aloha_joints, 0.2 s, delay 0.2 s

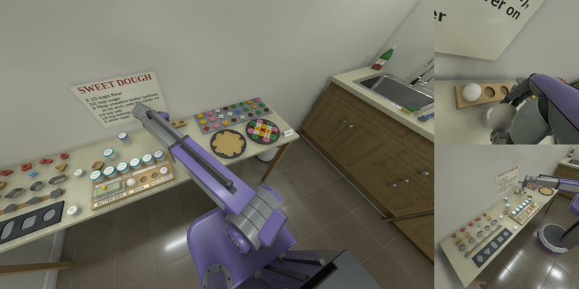R joints -19 89 208 -36 -78 75, 783 144 125, 0 0 -100, 62 -79 0, 38, tips 15 17 122, 24 70 123, 6 70 123, -8 28 65, -17 31 57. Torso joints 700. Base. Camera 23 138 811, 53 -27 -80, -45 -89 0
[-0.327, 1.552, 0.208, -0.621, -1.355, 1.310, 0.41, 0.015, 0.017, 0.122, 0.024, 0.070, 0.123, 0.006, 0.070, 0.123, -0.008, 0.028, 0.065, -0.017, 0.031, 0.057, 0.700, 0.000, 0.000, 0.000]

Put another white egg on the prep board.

[-0.466, 1.551, 0.155, -0.633, -1.425, 1.403, 0.25, 0.015, 0.028, 0.120, 0.023, 0.065, 0.122, 0.006, 0.065, 0.121, -0.008, 0.028, 0.064, -0.017, 0.031, 0.057, 0.700, 0.000, 0.000, 0.000]
